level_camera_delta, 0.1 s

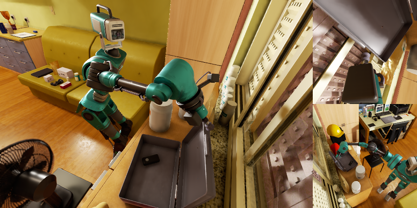R 170 297 278, 63 76 -14, -54 56 63, 40. Camera 523, 3 62 78, 100 -6 0

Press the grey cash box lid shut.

R496510500500500500460
